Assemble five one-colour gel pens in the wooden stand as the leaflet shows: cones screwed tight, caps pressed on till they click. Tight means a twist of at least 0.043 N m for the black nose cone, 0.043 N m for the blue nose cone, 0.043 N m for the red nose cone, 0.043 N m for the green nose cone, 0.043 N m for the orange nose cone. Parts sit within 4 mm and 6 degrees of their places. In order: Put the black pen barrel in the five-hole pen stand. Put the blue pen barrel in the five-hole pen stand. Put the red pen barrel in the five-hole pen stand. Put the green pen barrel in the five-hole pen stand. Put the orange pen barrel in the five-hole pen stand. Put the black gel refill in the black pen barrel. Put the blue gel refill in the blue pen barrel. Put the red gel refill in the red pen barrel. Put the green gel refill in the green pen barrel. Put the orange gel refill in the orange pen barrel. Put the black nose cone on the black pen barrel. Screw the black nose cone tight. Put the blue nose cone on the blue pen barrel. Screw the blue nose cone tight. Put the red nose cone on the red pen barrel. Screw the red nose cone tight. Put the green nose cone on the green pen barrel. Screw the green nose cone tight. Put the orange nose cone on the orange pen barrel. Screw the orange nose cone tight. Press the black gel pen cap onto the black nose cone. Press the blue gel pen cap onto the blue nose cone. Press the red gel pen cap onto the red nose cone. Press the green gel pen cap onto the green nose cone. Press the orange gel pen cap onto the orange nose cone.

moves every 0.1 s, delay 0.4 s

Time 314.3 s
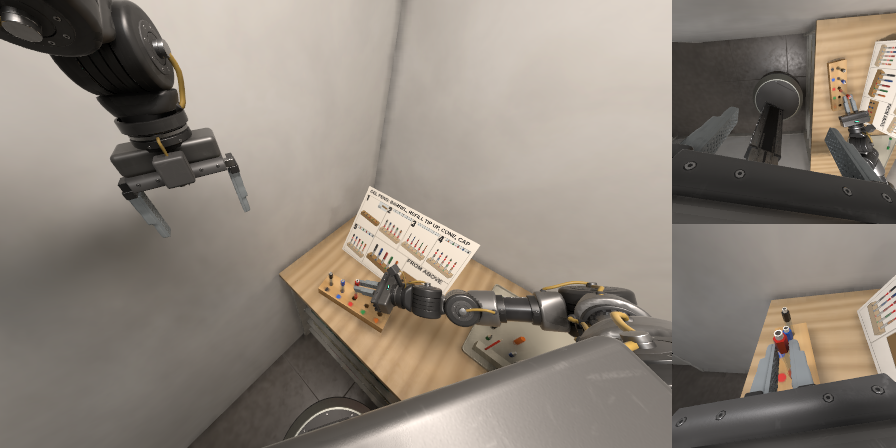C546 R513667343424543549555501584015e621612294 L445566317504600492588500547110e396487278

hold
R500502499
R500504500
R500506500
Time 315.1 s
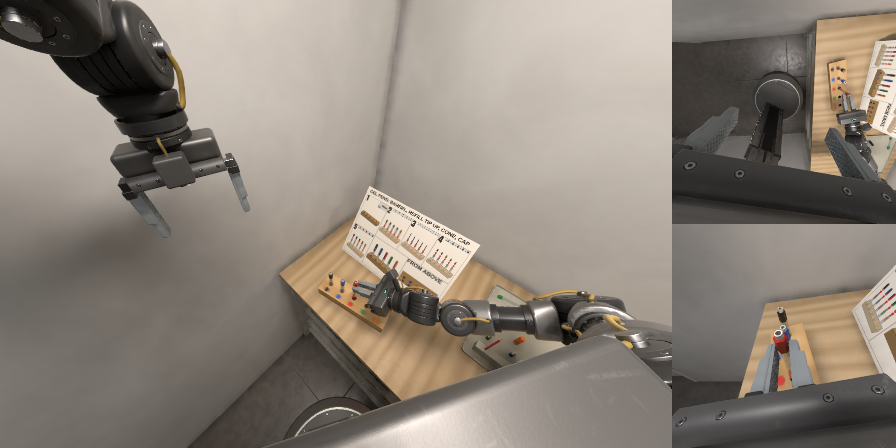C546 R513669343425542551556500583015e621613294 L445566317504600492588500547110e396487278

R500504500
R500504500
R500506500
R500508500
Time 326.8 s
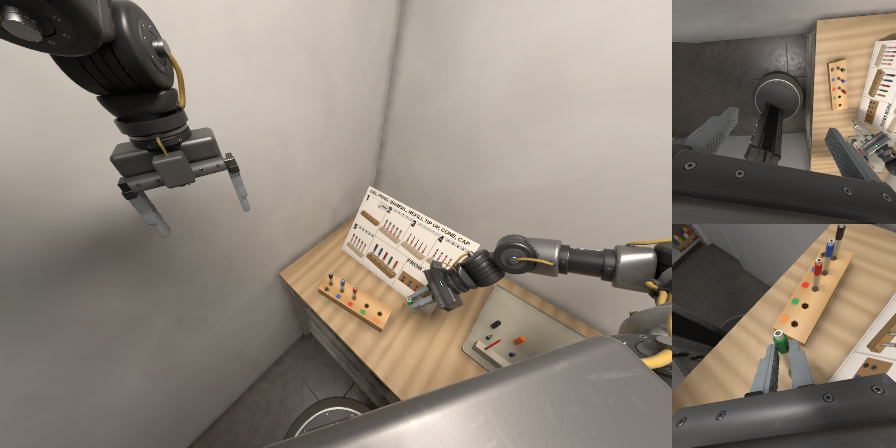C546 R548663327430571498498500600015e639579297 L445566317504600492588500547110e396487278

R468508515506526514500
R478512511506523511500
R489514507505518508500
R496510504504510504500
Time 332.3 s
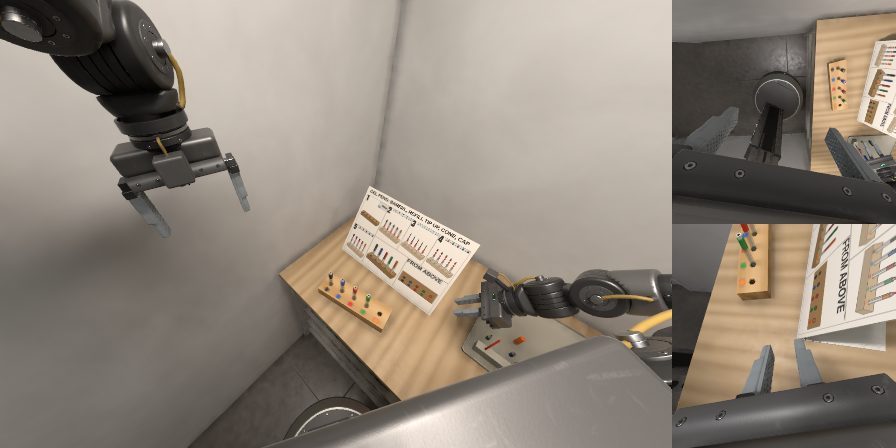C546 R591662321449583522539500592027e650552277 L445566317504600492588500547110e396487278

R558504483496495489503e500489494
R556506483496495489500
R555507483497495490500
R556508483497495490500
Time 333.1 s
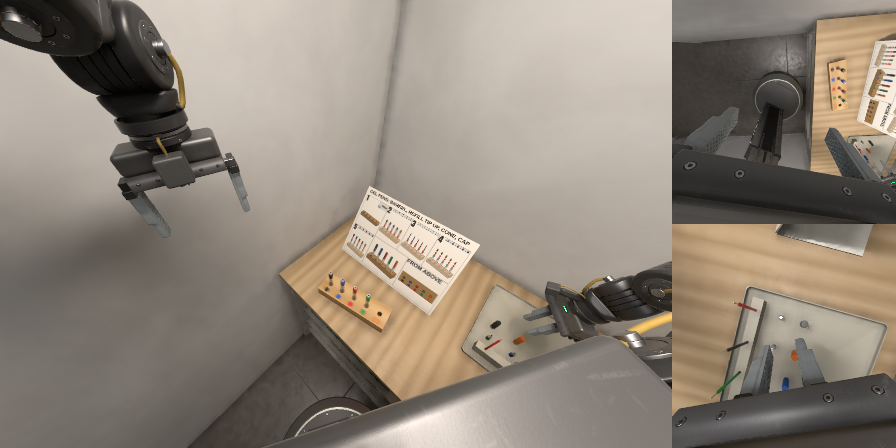C546 R635664309472596508526500597030e651541273 L445566317504600492588500547110e396487278

R552519481498495491500
R550522482499495492500
R548527483499495492500
R543531484499495492500
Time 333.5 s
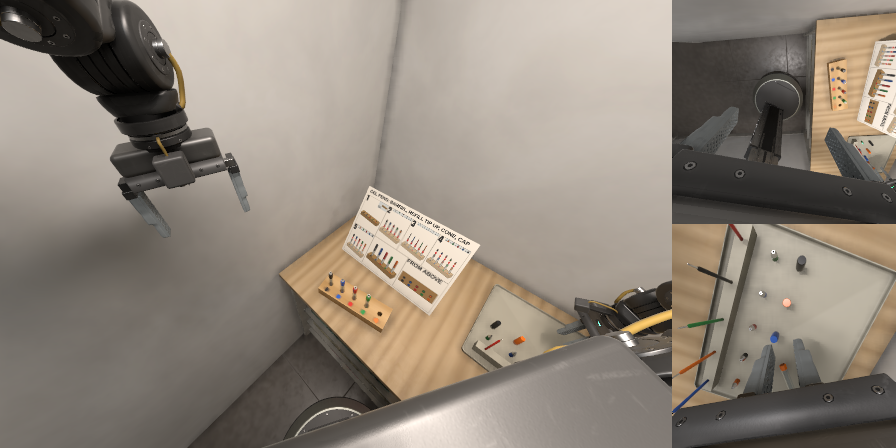C546 R660670300486599503518500598025e651544275 L445566317504600492588500547110e396487278

R531532488500496494500
R518528493500498496500
R508518497
hold
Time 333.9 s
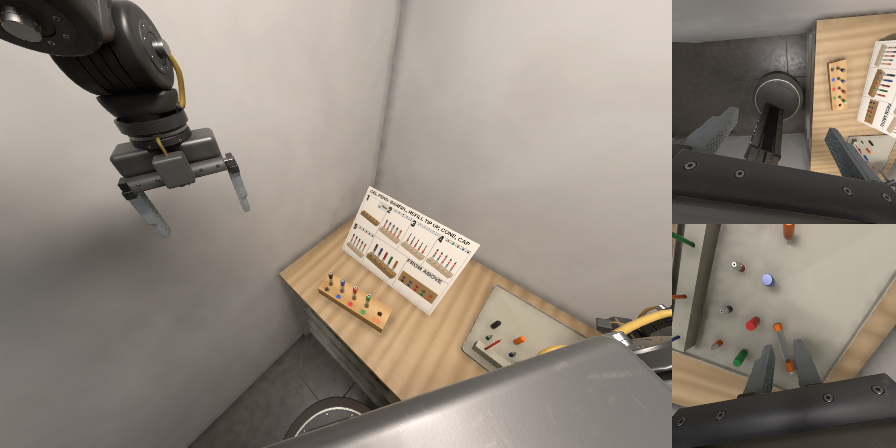C546 R680681293497600500511500599025e651557277 L445566317504600492588500547110e396487278

hold
hold
hold
R499513501500500500506
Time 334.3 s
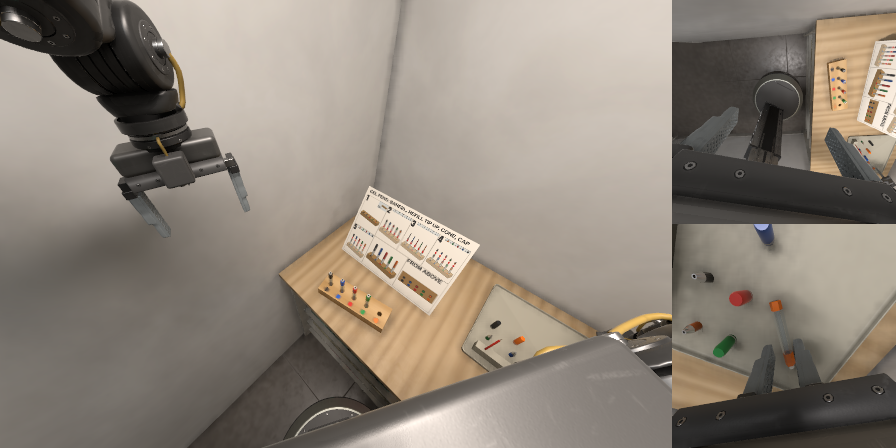C546 R685689291500600500509500600025e650566277 L445566317504600492588500547110e396487278

R499524501500500500507
R499525500
R501516500
R500507500
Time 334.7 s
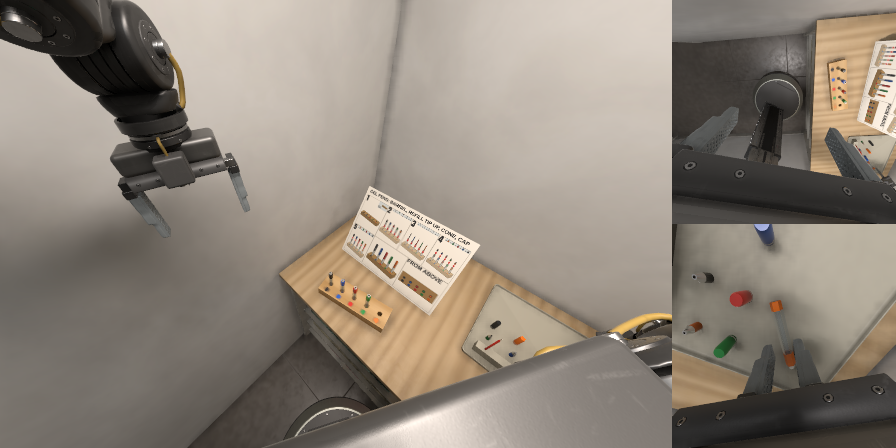C546 R685689291500600500509500600025e650565277 L445566317504600492588500547110e396487278

hold
hold
R500499500500500500477
R500500500
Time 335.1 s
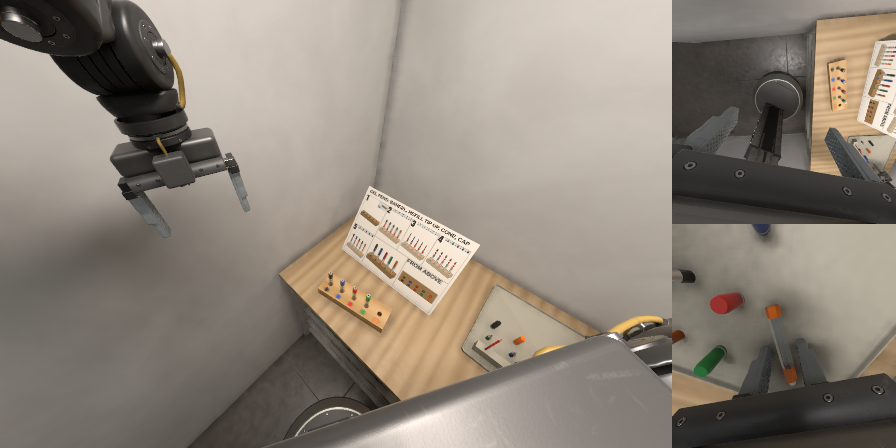C546 R684698291500600500509500600032e648575278 L445566317504600492588500547110e396487278

hold
hold
hold
hold
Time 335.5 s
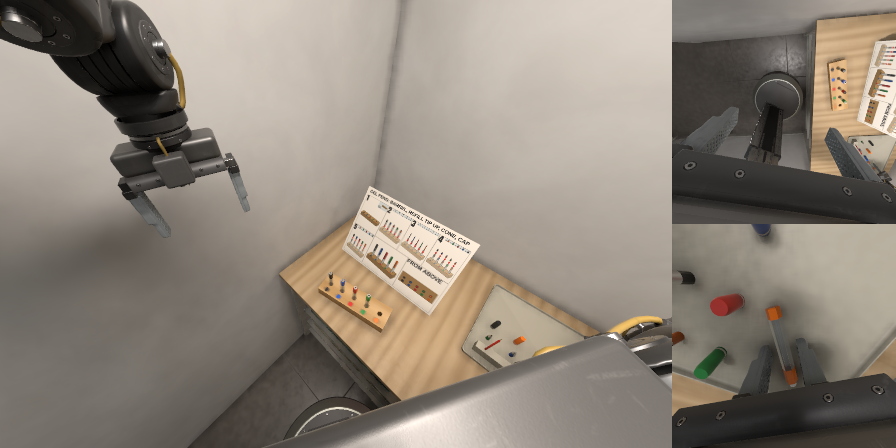C546 R685697291500600500509500600023e648575278 L445566317504600492588500547110e396487278

hold
R500500500500500500504
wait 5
R500490500
R499481501
R495477507500504500500
R488482514500509500500
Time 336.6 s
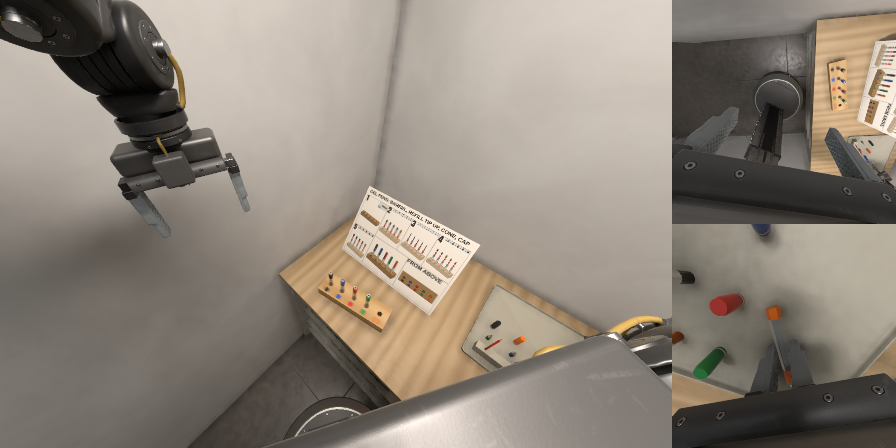C546 R684697291500600500509500600015e648575278 L445566317504600492588500547110e396487278

R482489524500514500500
R476498531500516500500
R473504535500517500500
R472507536500518500500
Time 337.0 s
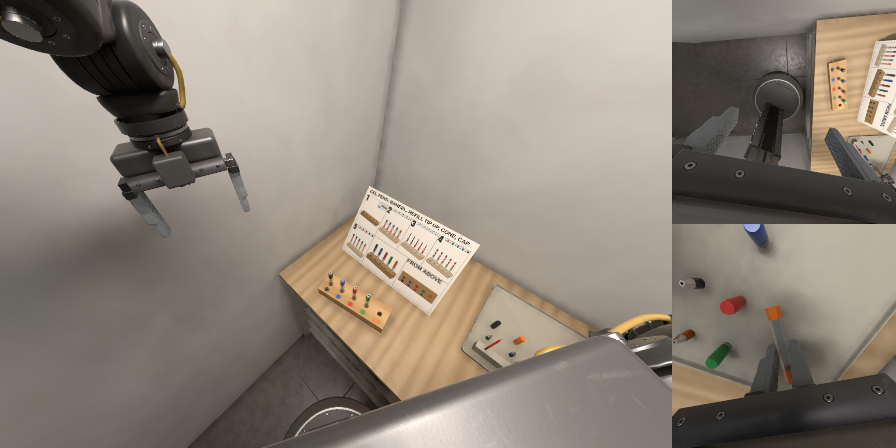C546 R683690294500600500515500599015e649567278 L445566317504600492588500547110e396487278

R472509537500518501500
R472511535500517501500
R478515527500513500500
R486517517500509499500
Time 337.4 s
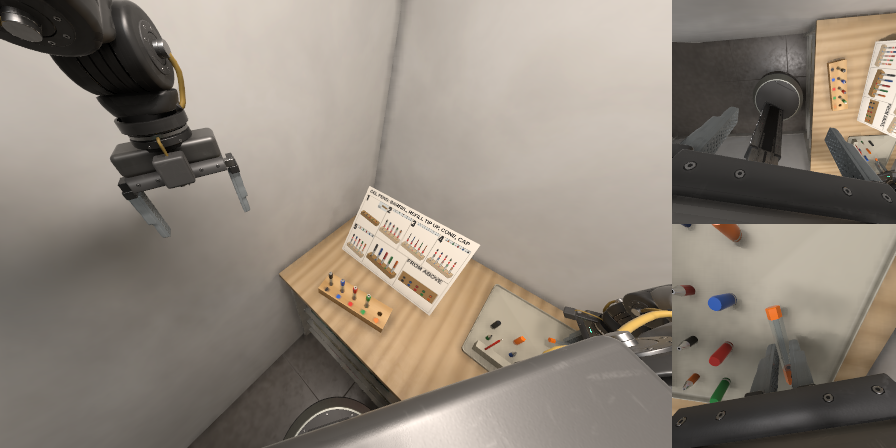C546 R672690307500600500538500593015e648568281 L445566317504600492588500547110e396487278

R493512508500505500500
hold
hold
hold
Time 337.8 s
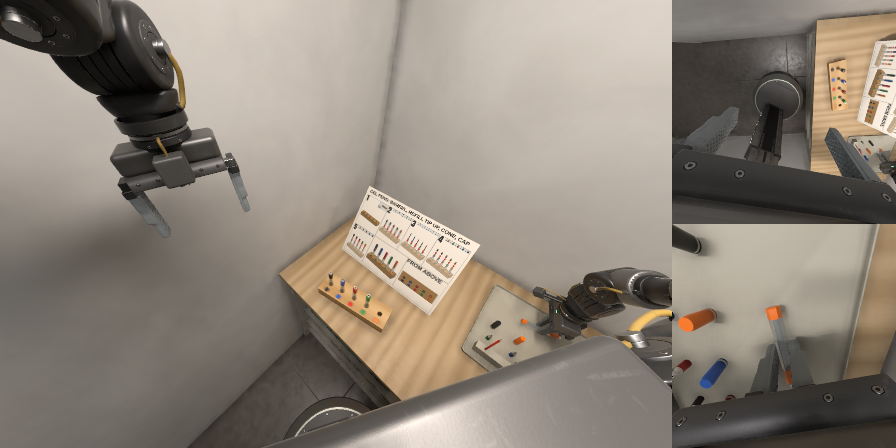C546 R663696319500600500555500584015e645576285 L445566317504600492588500547110e396487278

hold
R500499500500500500514
hold
R500500500
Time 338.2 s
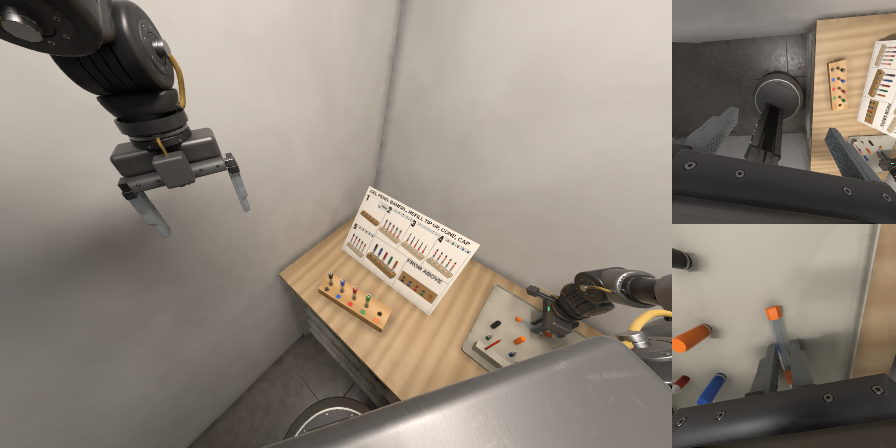C546 R663697320500600500556500583015e645577286 L445566317504600492588500547110e396487278

hold
hold
hold
hold
hold
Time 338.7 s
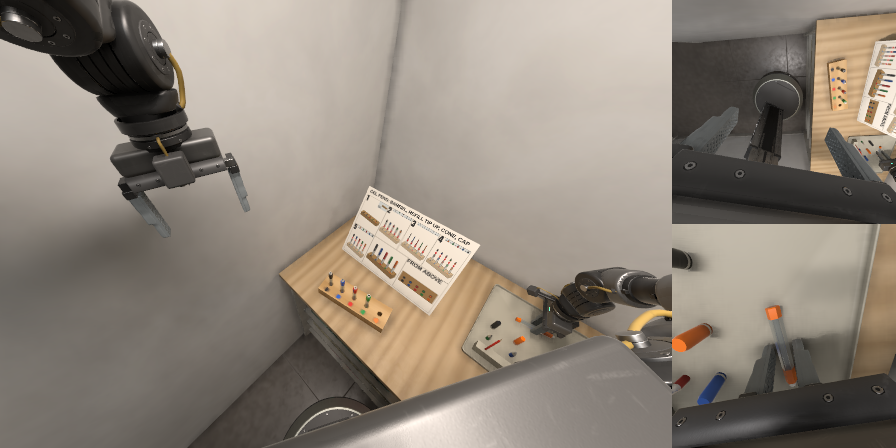C546 R663697320500600500556500583029e645577286 L445566317504600492588500547110e396487278

R500485500
R500473500500498499500
R501475500500490498500
R500488498499481498500
R502495498498474498500
R504497499498471497500
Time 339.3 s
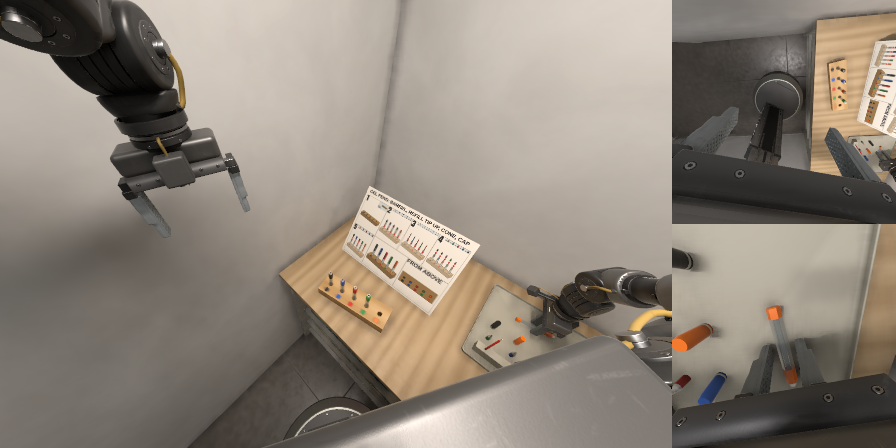C546 R663696319499600500556500583029e645576285 L445566317504600492588500547110e396487278

R504498499499470496500
R503498498500469496500
R503498498500469496500
R503498498500469496500
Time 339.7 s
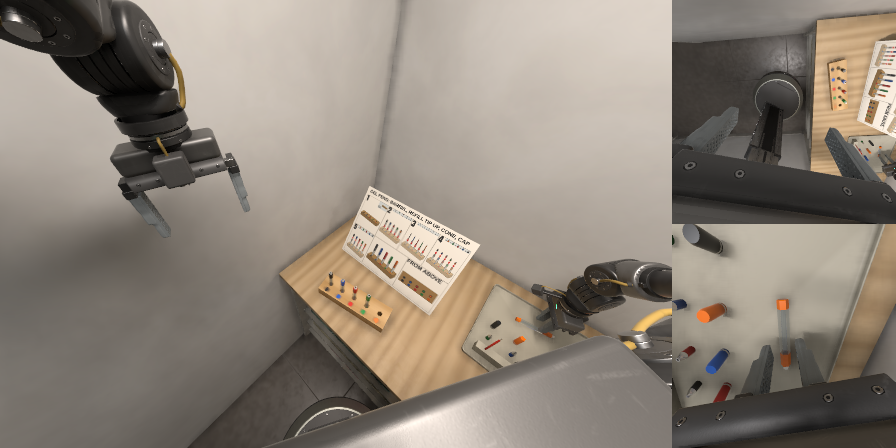C546 R663689319503600499536500593029e647570284 L445566317504600492588500547110e396487279

R503498499501470496500
R504498500502469496504
R503499500502469496500
R503499499502470496500
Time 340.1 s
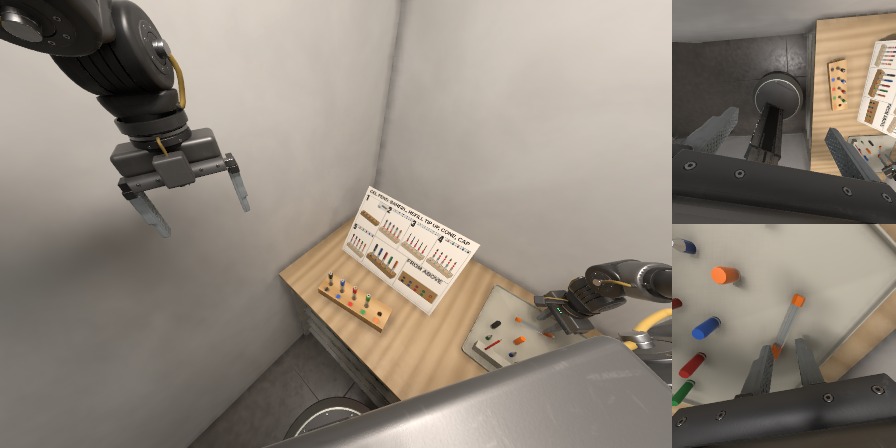C546 R665688319509600501488500599029e648567283 L445566317504600492588500547110e396487278

R502499499503470497500
R503498499503470497500
R502499499503469497500
R502498500504469497500
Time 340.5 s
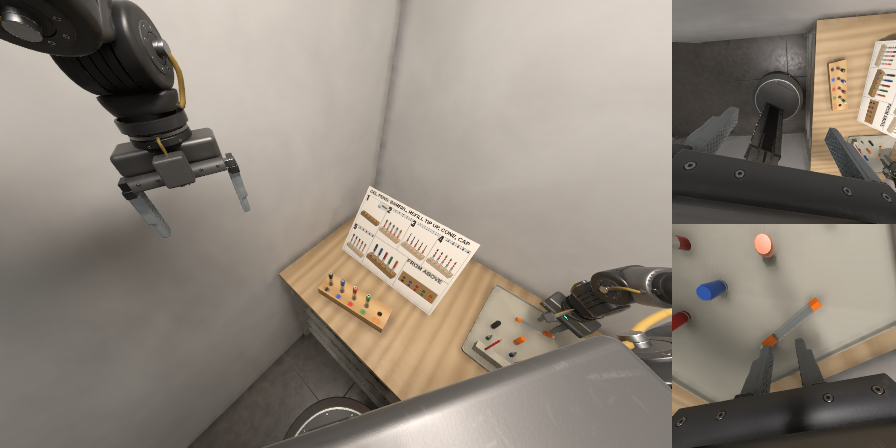C546 R666688318512599507451500587031e648565281 L445566317504600492588500547110e396487278

R502499500504469498500
R502499500504469499503
R501499500504470499500
R501499499505469499497
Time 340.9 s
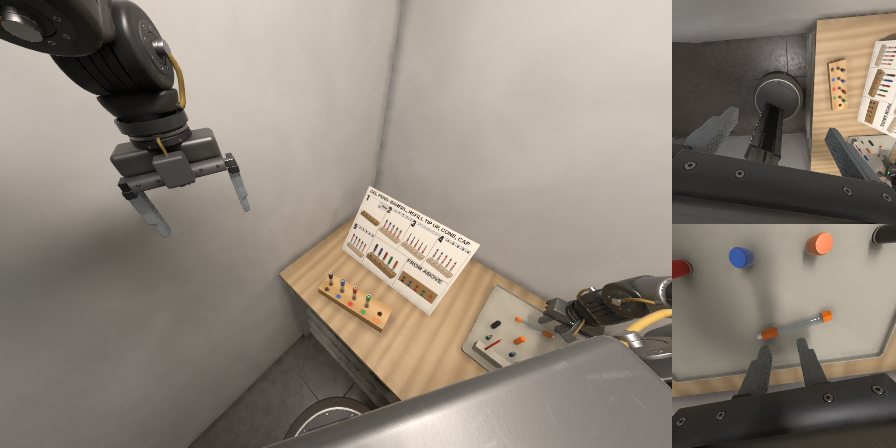C546 R667687318511598517416500554033e650562279 L445566317504600492588500547110e396487278

R500499499505470500500
R500499498505469501500
R500499499505469501500
R500500499505469501500
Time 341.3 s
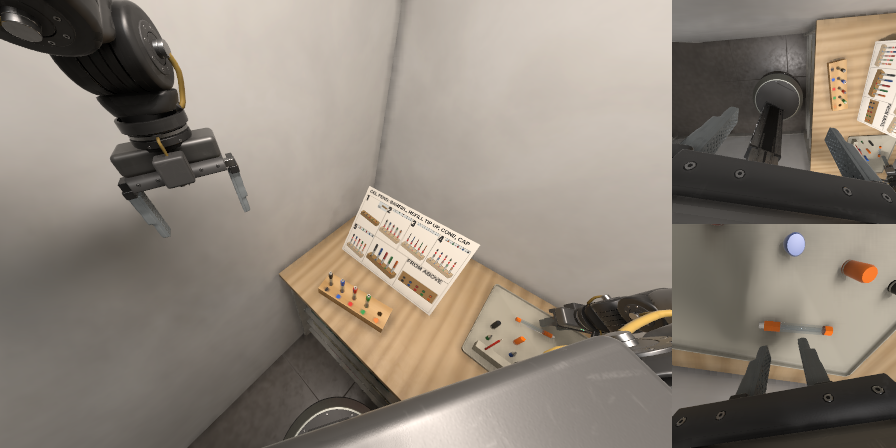C546 R668687318504596526401500514036e650562278 L445566317504600492588500547110e396487278

R500500498504469502500
R500500497504469502500
R500500498504470503500
R499501498504471503500
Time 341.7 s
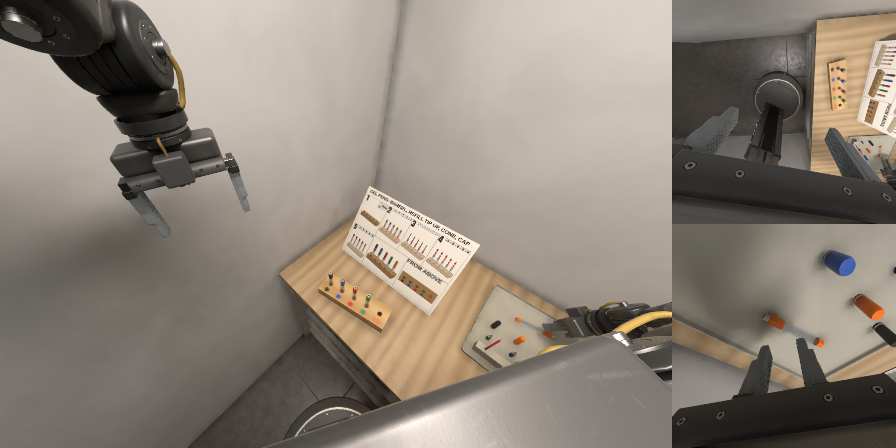C546 R668686318490594531405500470032e650565278 L445566317504600492588500547110e396487278

R498502498503475503500
R498503498502480502500
R499502499501489501500e497512504
hold
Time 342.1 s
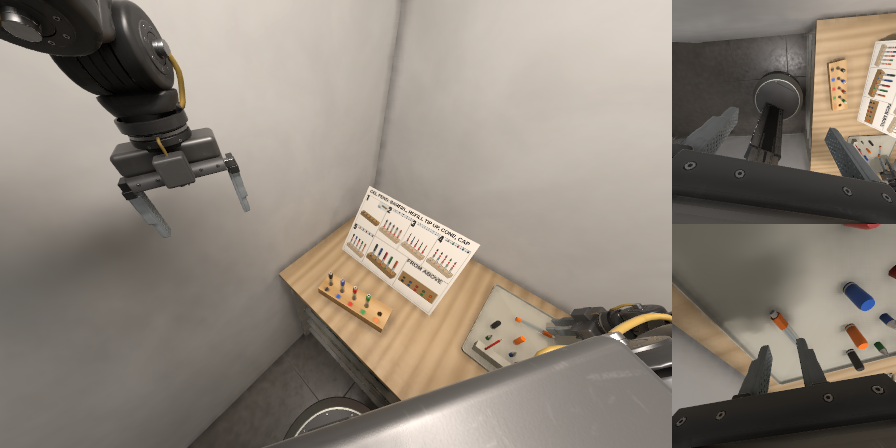C546 R668686317476592530423500437032e649569278 L445566317504600492588500547110e396487278

R500499500500500500500
R500499499500500500500
hold
R500507500
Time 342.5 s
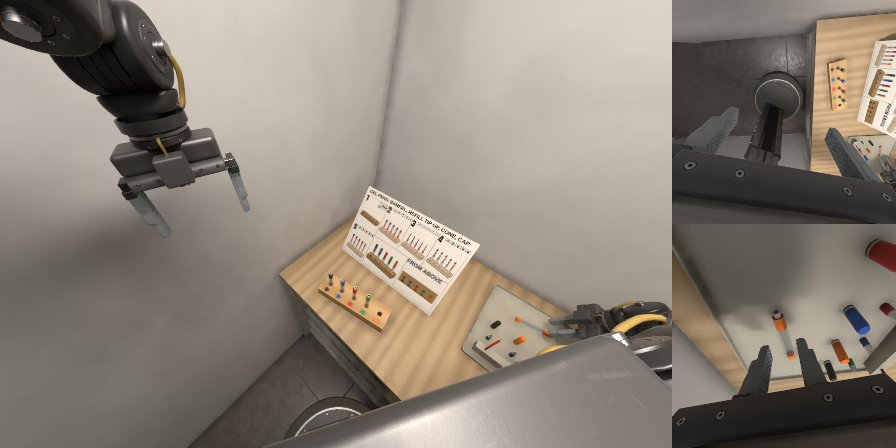C546 R668687316465591524444500417032e647576279 L445566317504600492588500547110e396487278

R500519500
R499525500
R500520500
R500512500
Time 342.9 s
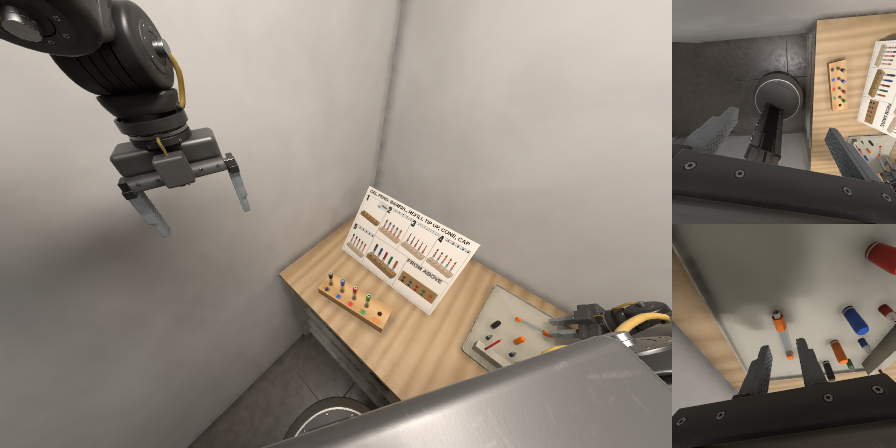C546 R668688316465591524444501417032e647577279 L445566317504600492588500547110e396487278

R500505500
hold
hold
R499500500500500500477
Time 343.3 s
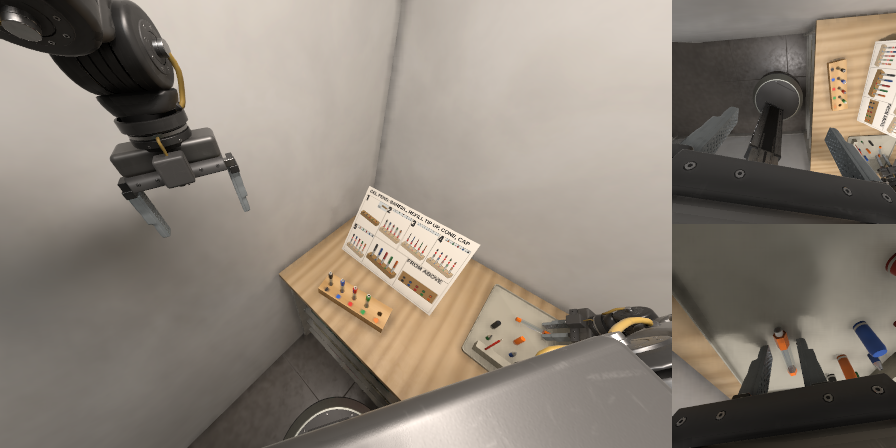C546 R668696316465591524444500417032e644586279 L445566317504600492588500547110e396487278

hold
hold
hold
hold
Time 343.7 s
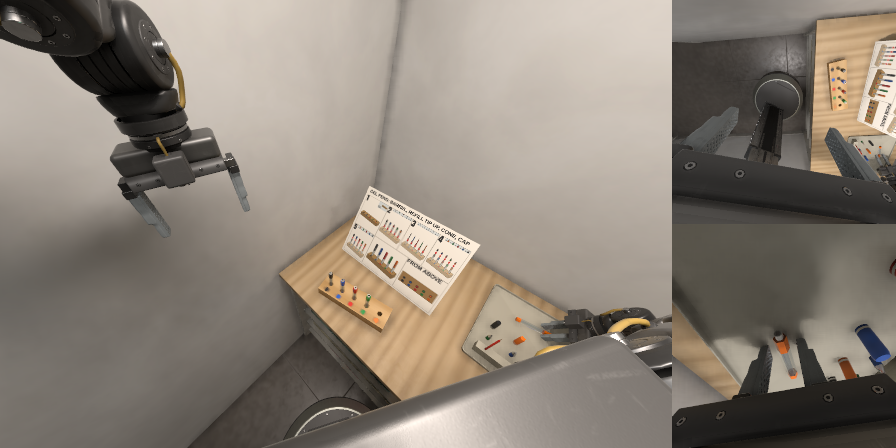C546 R668696316465591524444500417032e644588279 L445566317504600492588500547110e396487278

hold
hold
R500500500500500500504
hold
hold
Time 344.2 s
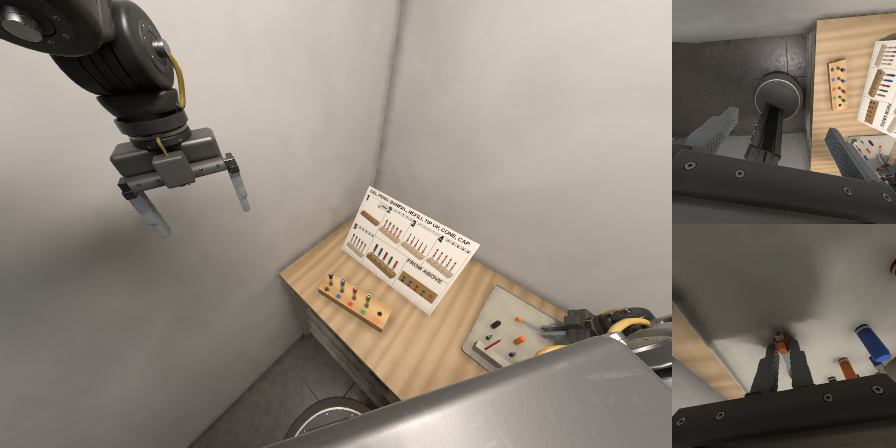C546 R668696316465591524444500417015e643588279 L445566317504600492588500547110e396487278

R500499500
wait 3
R500496500
R499492501500502500500
R497486502498509497500
R494482501495518494500
R488479500492524492500
R481480499491526493500
R475482500490527493500
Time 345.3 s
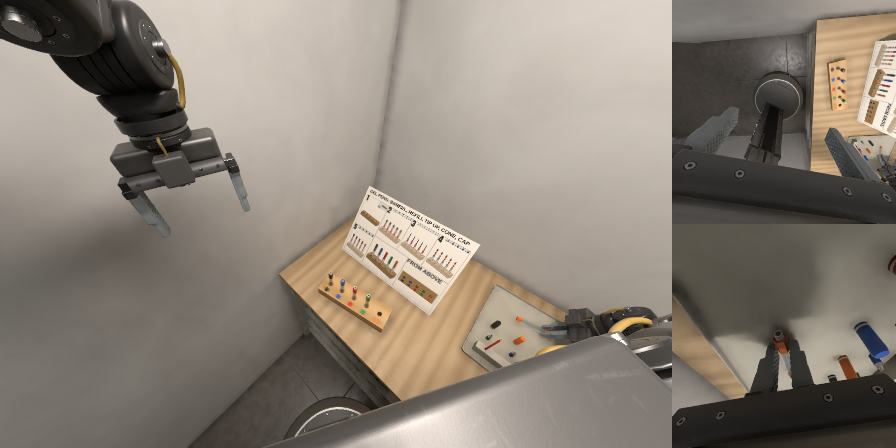C546 R668695316465591524443500418015e644586279 L445566317504600492588500547110e396487278

R472484500489527494500
R469486501488527495500
R467487501488528496500
R464488500488527497500
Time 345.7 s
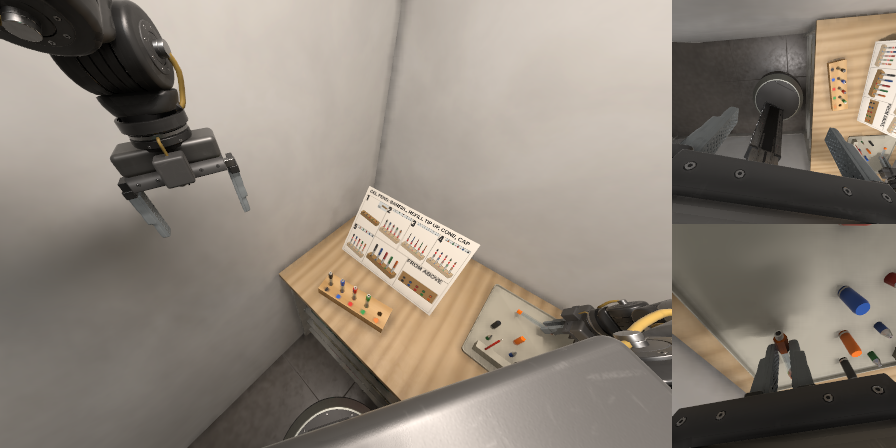C546 R663688317482595524421500438015e649566279 L445566317504600492588500547110e396487278

R462488500487527498500
R459489500487527500500
R457489500487528501500
R455490500487528502500
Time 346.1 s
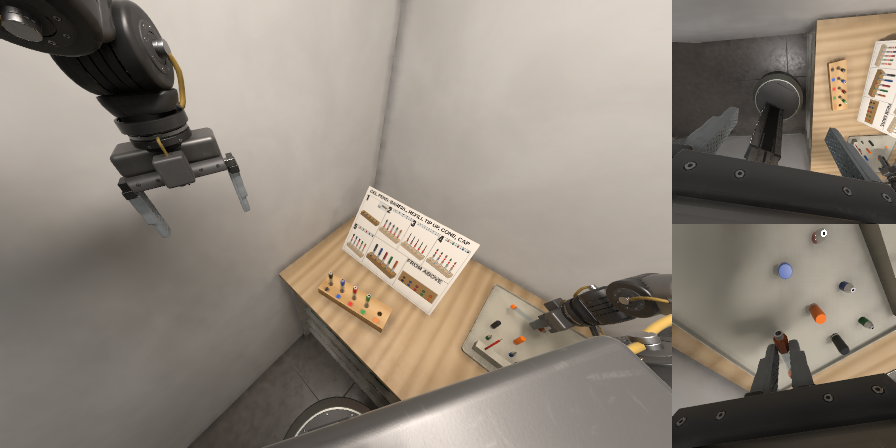C546 R649681317498599511402500478015e650557278 L445566317504600492588500547110e396487278

R452490501486528504500
R450491501486527505500
R449491501487527506500
R448491501488527507500e491511518
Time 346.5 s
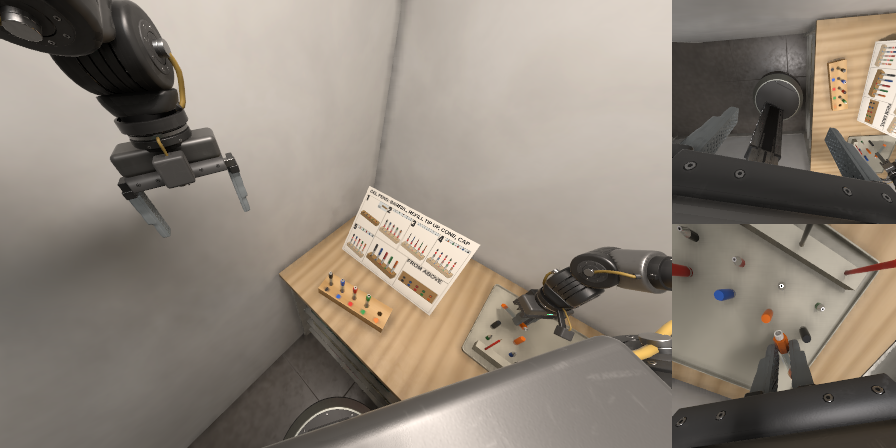C546 R633676317499600494401500516015e648562283 L445566317504600492588500547110e396487278

R447491502489527508500
R446491503489527510500
R446491502490527511500
R446491504491527512500
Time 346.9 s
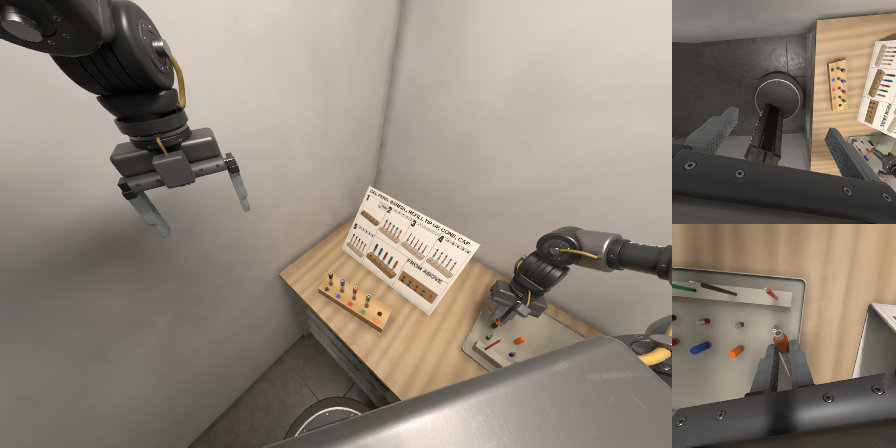C546 R616673317489597480412500548015e646567289 L445566317504600492588500547110e396487278

R445492504492527513500
R445492506494527514500
R447493506495527514500
R448493507496527515500
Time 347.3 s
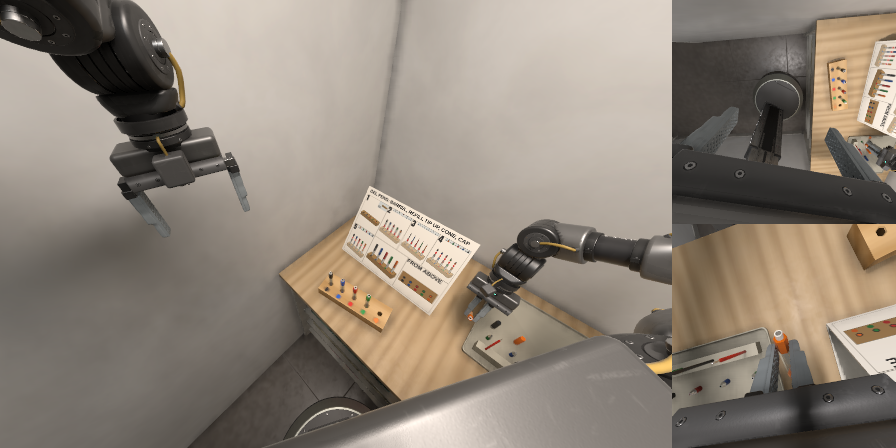C546 R591668318466590474440500580015e643571294 L445566317504600492588500547110e396487278

R449494507498527516500
R450494508499527516500
R454495509501527515500
R455497510502527516500
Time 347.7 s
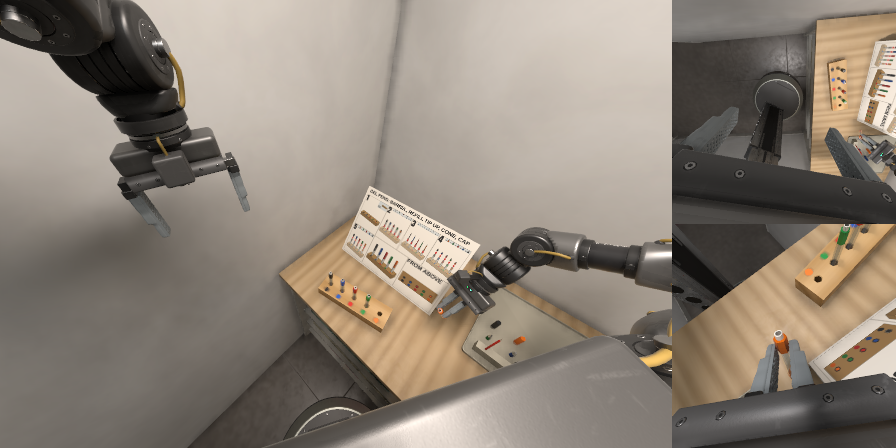C546 R572666320445581482469500595015e643573293 L445566317504600492588500547110e396487278

R458499510504527516500
R463502510505528515500
R469506509506527514500
R480510507506523511500e485541487
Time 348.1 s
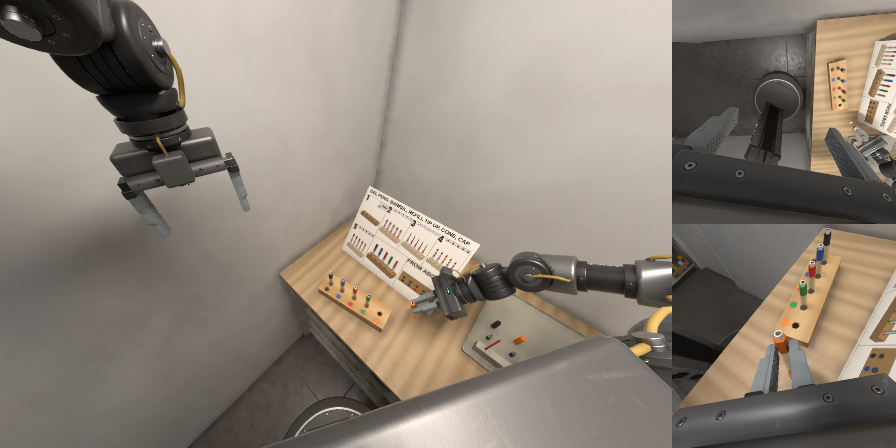C546 R550663324425565508510500599015e642580289 L445566317504600492588500547110e396487278

R490512505505518508500
R497509503503511504500
hold
hold
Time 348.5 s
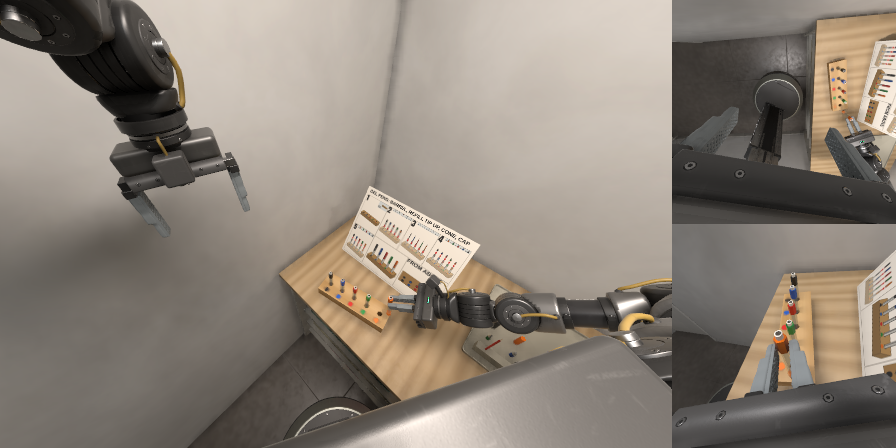C546 R536664328421550536541500591015e639592286 L445566317504600492588500547110e396487278

hold
hold
R500502500
R500504500
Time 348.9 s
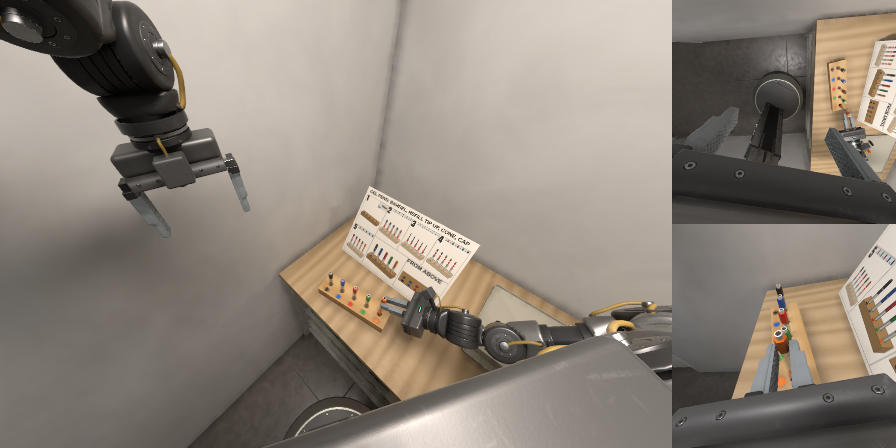C546 R533668329425542551556500583015e635601283 L445566317504600492588500547110e396487278

R500505500
R500506500
R500506500
R500504500
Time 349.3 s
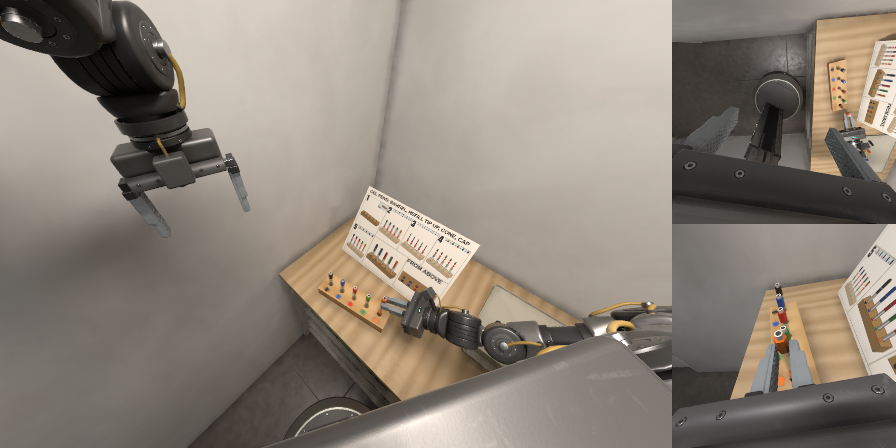C546 R533668329425542551556500583015e635602283 L445566317504600492588500547110e396487278

R500503500
R500504500
R500505500
R500506500
